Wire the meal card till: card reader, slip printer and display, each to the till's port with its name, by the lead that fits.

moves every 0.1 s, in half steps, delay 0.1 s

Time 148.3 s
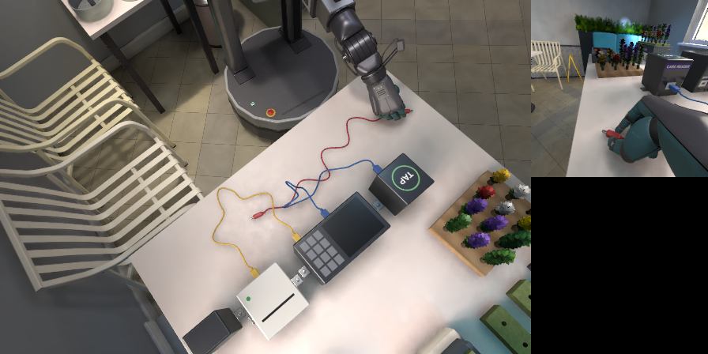C570 R582724376554584507512500401000t518539623i516564622m506536587r491531579l482532570e538682422

Rt499518492i503482495m500498496r500499496l502499496
Rm500498496r500499496l502499496
R500504497m500498496r500499496l502500496
Rm500498496r500499496l501499496
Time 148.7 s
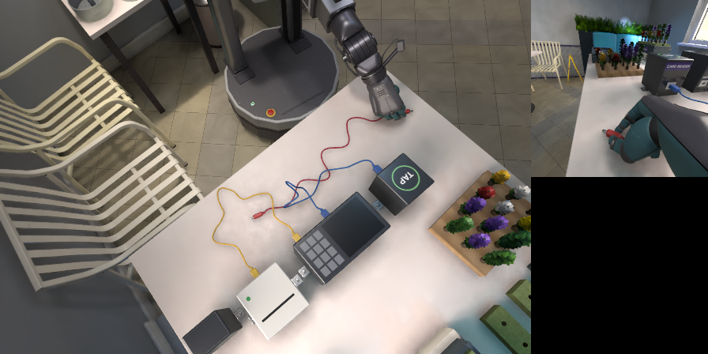C570 R582724376554584507512500401000t518541622i516563622m506534583r491530575l483531565e538682422

Rm500498496r500499496l501499496
Rm501499496r500499496l500499496
Rm501499496r500499496
Rt499516492m501499496r500499496
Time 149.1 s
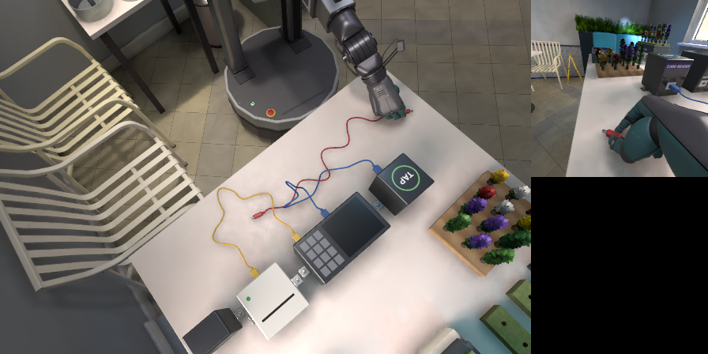C570 R582724376554584507512500401000t518541622i516562622m507533580r492529570l484530560e538682422

Rm500499496r500499496l500501498
hold
Rt499516493m500499496r500500496
Rm500499496
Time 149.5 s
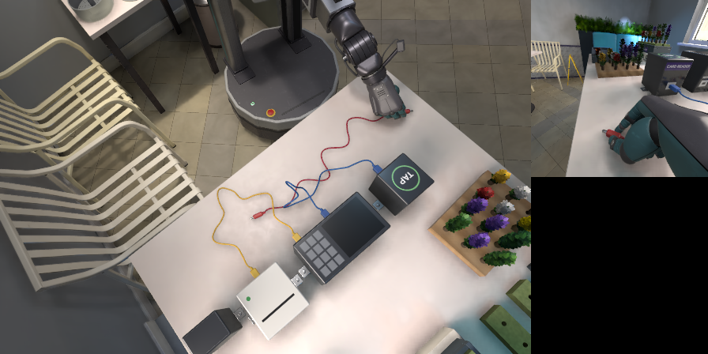C570 R582724376554584507512500401000t518541621i516562622m507533577r492528567l483531557e538682422

hold
Rm500500496r500501497
hold
hold
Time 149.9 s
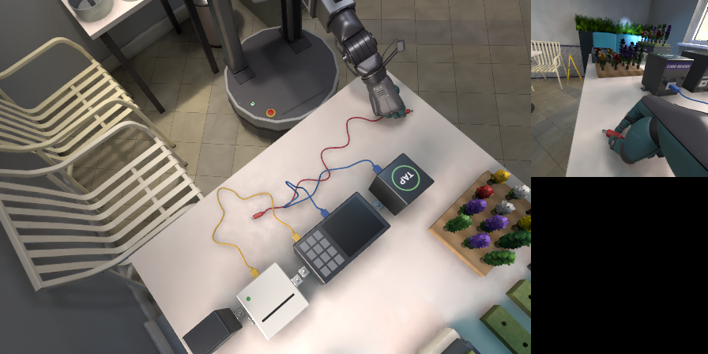C570 R582724376554584507512500401000t518541621i516562622m507532572r492528565l483531557e538682422

hold
hold
hold
hold
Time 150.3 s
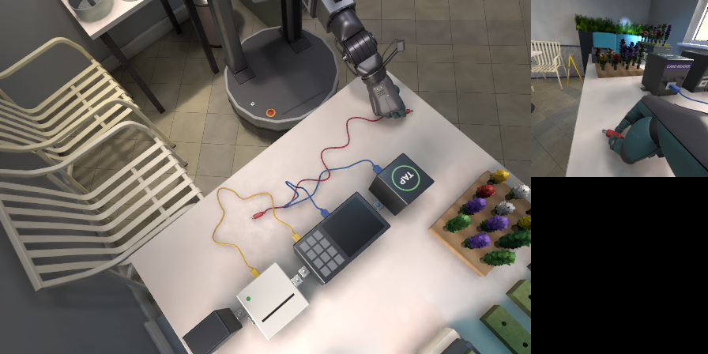C570 R582724376554584507512500401000t518541621i516562622m507532571r492529564l483531557e538682422

hold
hold
hold
hold
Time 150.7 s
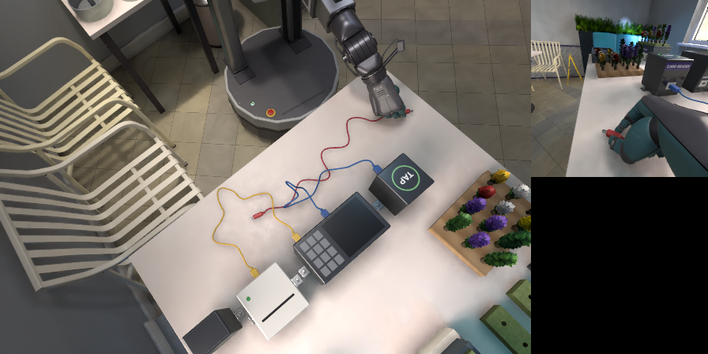C570 R582724376554584507512500401000t518541621i516562622m507532571r492529564l483531557e538682422

hold
hold
hold
hold
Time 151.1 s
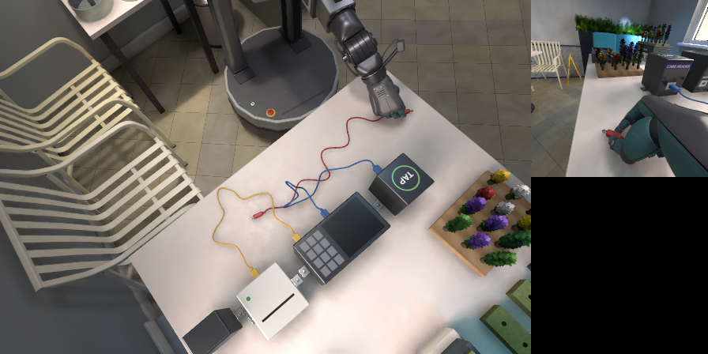C570 R582724376554584507512500401000t518541621i516562622m507532571r492529564l483531557e538682422

hold
hold
hold
hold
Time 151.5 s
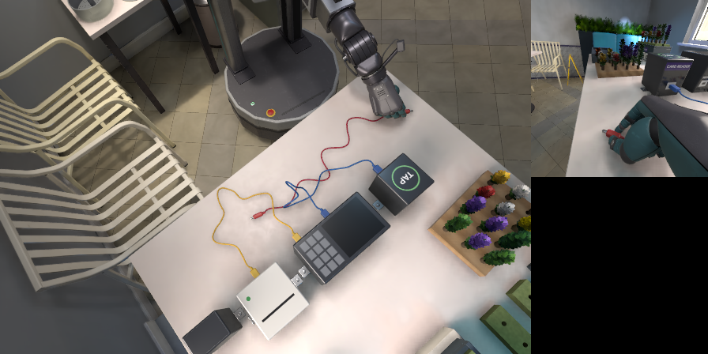C570 R582724376554584507512500401000t518541621i516562622m507532571r492529564l483531557e538682422

hold
hold
hold
hold
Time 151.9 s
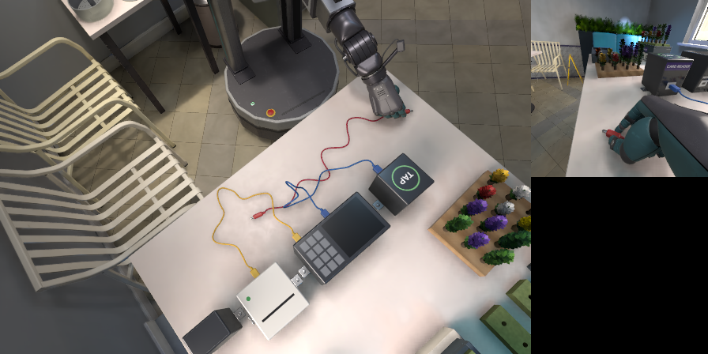C570 R582724376554584507512500401000t518541621i516562622m507532571r492529564l483531557e538682422

hold
hold
hold
hold
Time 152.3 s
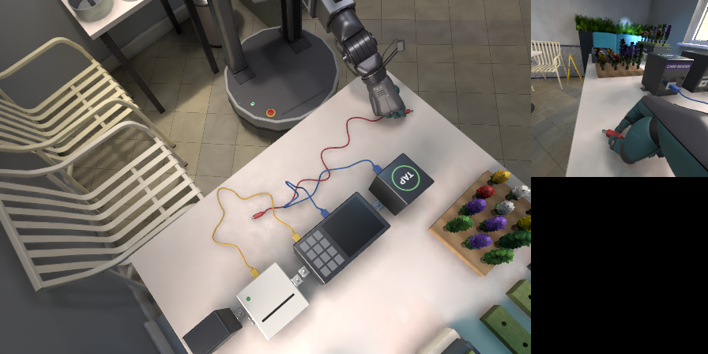C570 R582724376554584507512500401000t518541621i516562622m507532571r492529564l483531557e538682422

hold
Rt499515494i503482495m500500499
hold
hold
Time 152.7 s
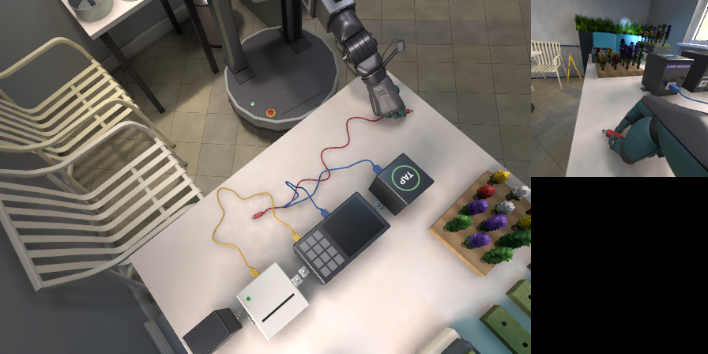C570 R582724376554584507512500401000t518541621i516562622m507532571r492529564l483531557e538682422

hold
R500488497t500519491i503478493
R500470497t500520490i503477492
R495450494500502500500t500515494i502484496m500500499
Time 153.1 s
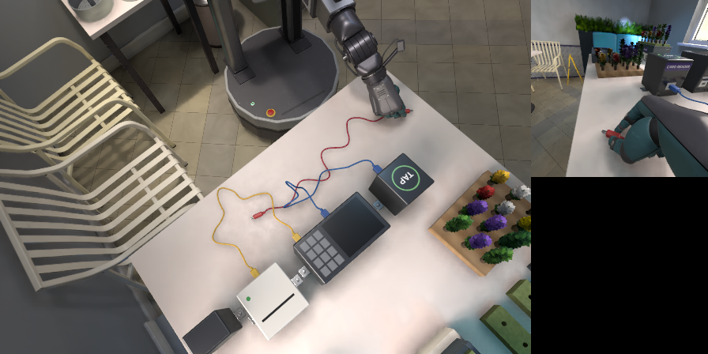C570 R582722375554584507512500401000t518541622i516562622m507532570r492529564l483531557e538679422

R484440487500506500500t499509497i501491498
R465448466500514500500l501500500
R446466446500520500500
R436480436500524500500t500512495i501490498
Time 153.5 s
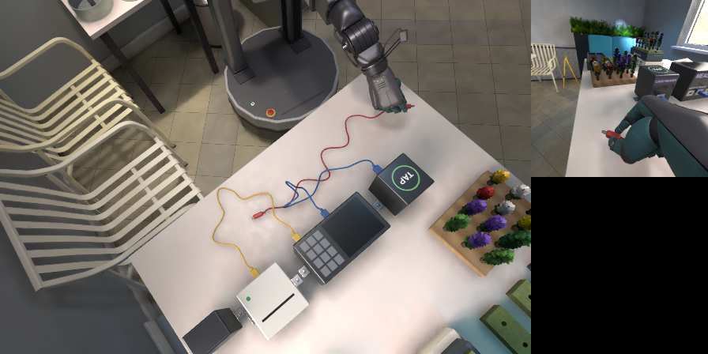C570 R576711370554584502504500400000t517539622i516561622m507532570r492529564l483531556e534670418

R432488434499526498500t501515494i502488497l500500501
R431492433499528498500t501517493i502485496
R429492431500528500500t502519491i503483495
R431492433501528502500t501521490i503480494
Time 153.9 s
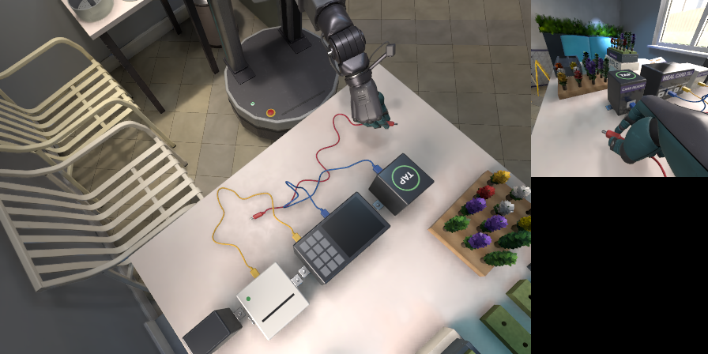C570 R561708355554584492484500401000t518540622i516561622m507532570r492529564l483531556e527668410

R431492433500528500500t502523489i504478493
R431492433498528501500
R432492431498528501500
R432490431498528501500t502522489
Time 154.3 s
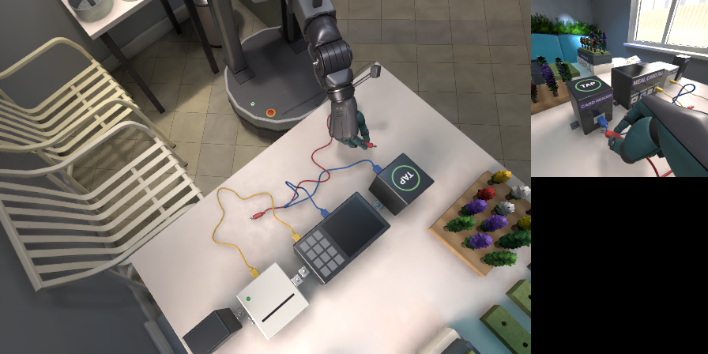C570 R545706340551584481464500407000t518540622i520560622m507532570r492529564l483531556e520666399

R432490431500528500500
R429492431501528502500
R432492431500528503500t503524488
R432492431498528501500
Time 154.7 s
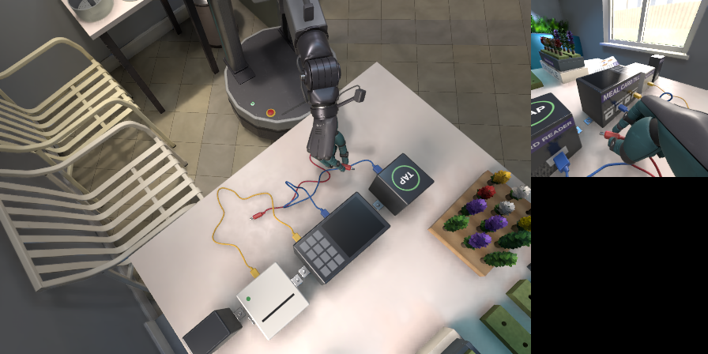C570 R530704324546584471445501416000t518539623i521559622m507532570r492529564l483531556e515664387

R432492431500528500500
R432494431500528500500
R439498434498526501500t505524488
R450518440498522501500
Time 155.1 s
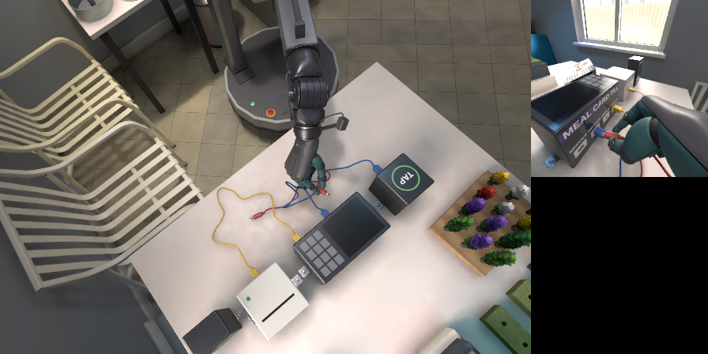C570 R514702309539584462429501429000t518539622i521560622m507532570r492529564l483531556e509663373

R466538451500516500500t501528487i500477491
R484550464500510500500
R495552478t499525489i500481493
R502544486t500521491i503482495
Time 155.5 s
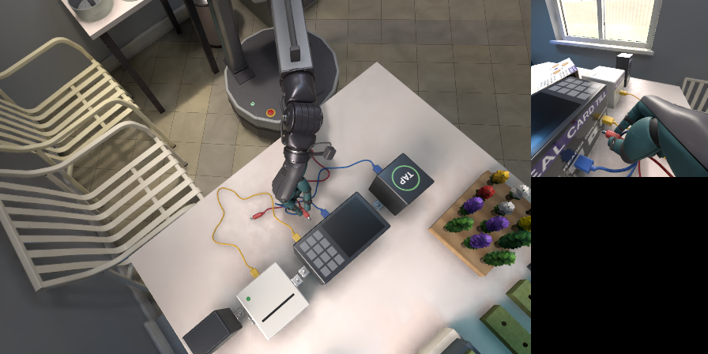C570 R508711299535584458422501437000t518540623i516561622m507532570r492529564l483531556e508671364

R502532490t499514495i502489497l501500500
R502516496
hold
hold
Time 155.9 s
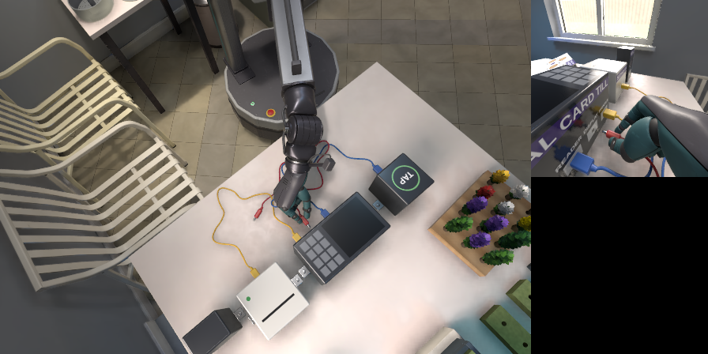C570 R508716298535584458422501437000t517540623i516561622m507533570r492529564l483531556e508675363

hold
hold
hold
hold
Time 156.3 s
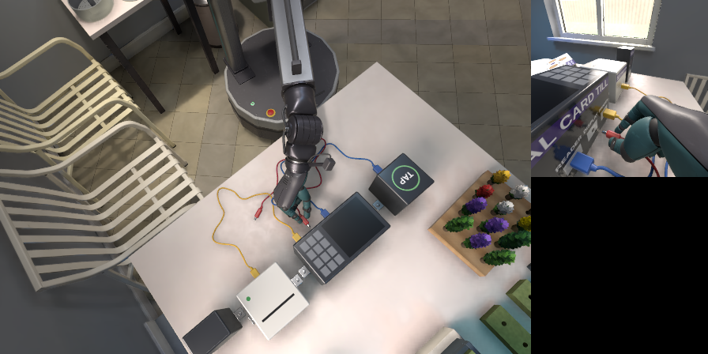C570 R508716298535584458422501437000t517540623i516561622m507533570r492529564l483531556e508675363

R501500502
hold
hold
hold
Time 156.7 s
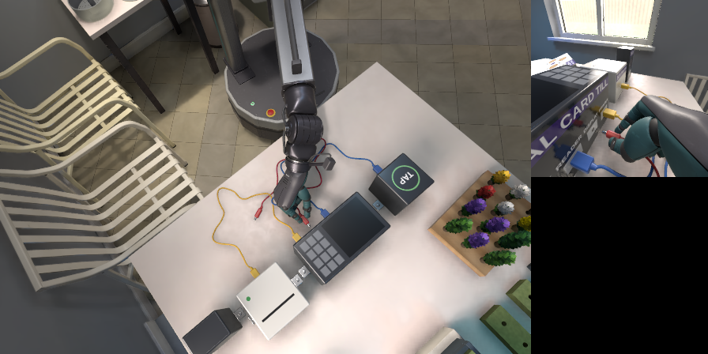C570 R508716298535584458422501437000t517540623i516561622m507533570r492529564l483531556e508675364

hold
hold
hold
hold
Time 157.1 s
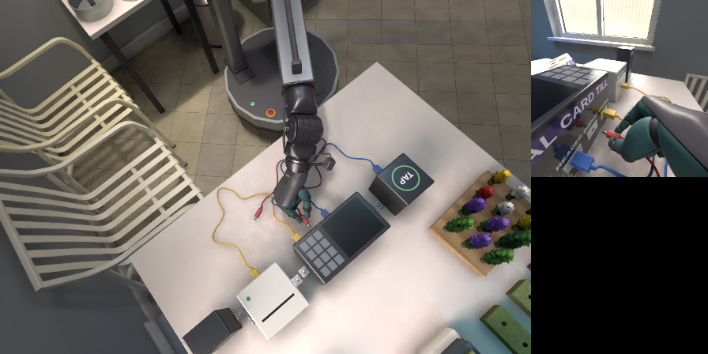C570 R508716298535584458422501437000t517540623i516561622m507533570r492529564l483531556e508675364

R502498499
R508498494498496501500
R511498488498494501500
R513498487500494500500
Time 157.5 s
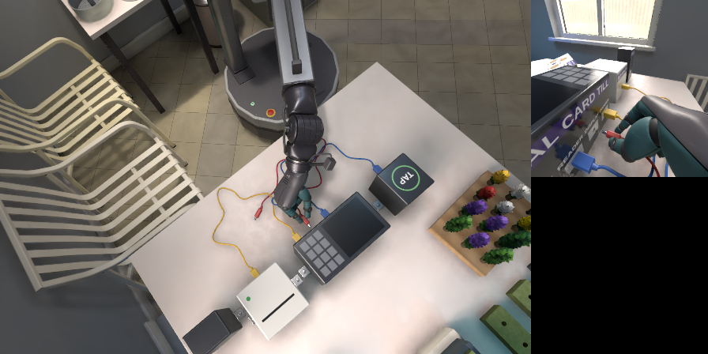C570 R509716297535584458423500436000t517540623i516561622m507533570r492529564l483531556e508675363

R513498487
R512500486
R510502487
hold
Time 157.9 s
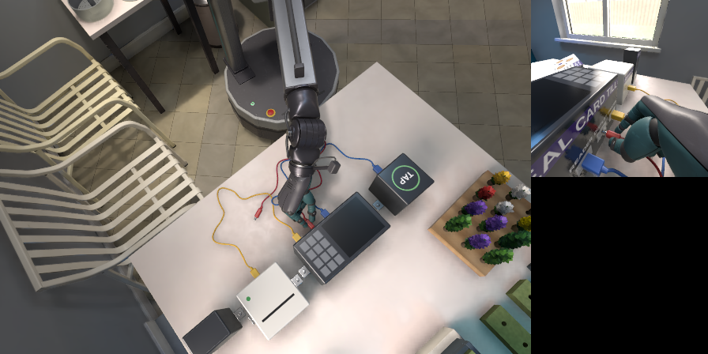C570 R511716294536584459425500434000t516540623i516561622m507533570r492529564l483531556e510675360

Rt502517493i502486497
Rt503520491i503484495
Rt503522490i503482494
Rt504524489i504479493
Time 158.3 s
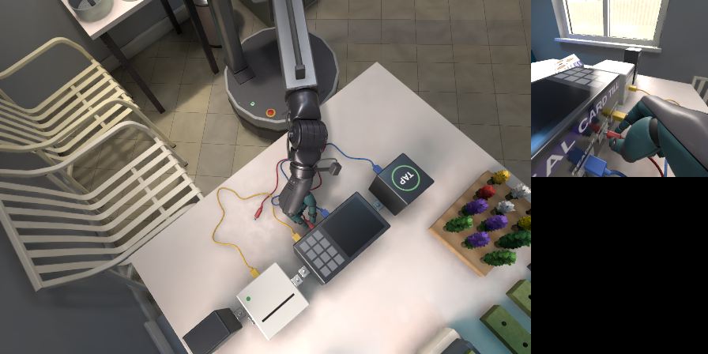C570 R512716294536584459425500434000t515540623i516562622m507533570r492529564l483531556e510675360

Rt504525488i504476492
Rt504526487i504475491
R505502496500502500500t505530483i504468487l501500501
R507502497500506500500t505531482
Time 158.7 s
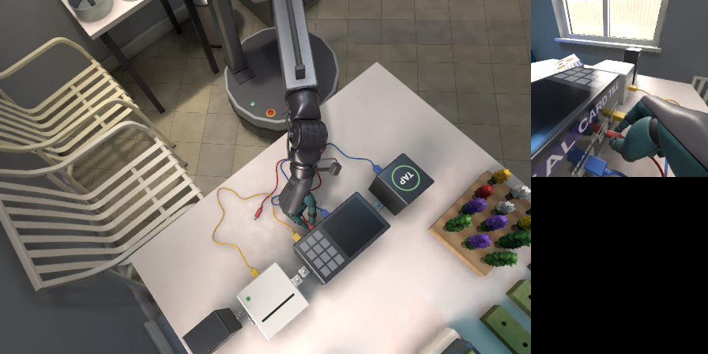C570 R512716294536584459424500435000t516541622i516562622m507533570r492529564l483531556e510675360

R511502494500508500500t506531482i506468486
R512504490500506500500
R512504490500504500500i506468487l500500501
R511504491
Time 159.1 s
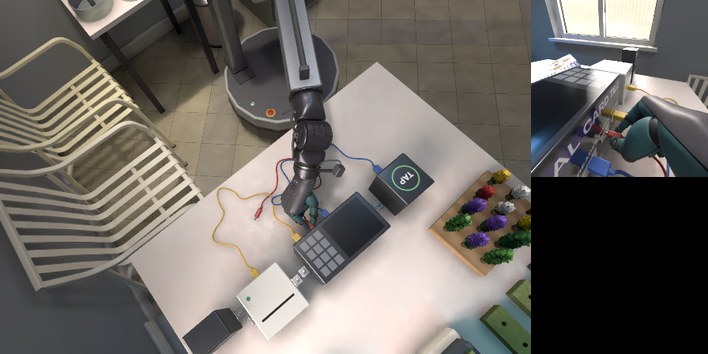C570 R513716293534584457421500438000t515542622i516562622m507533570r492529564l483531556e513675359

hold
R506504495
hold
hold
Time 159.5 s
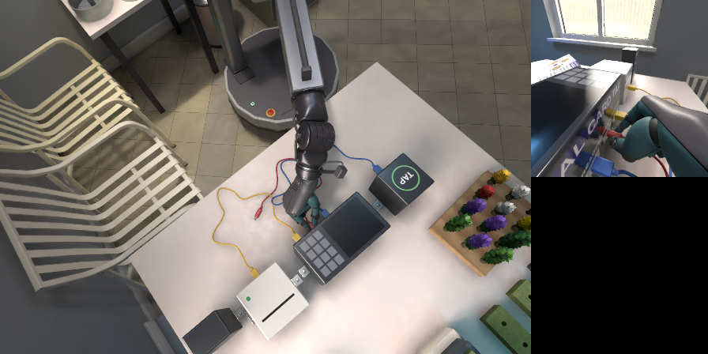C570 R513716293533584457421500439000t515542622i516563622m507533570r492529564l483531556e514675359

hold
hold
R509504492500502500500
R514504492500504500500
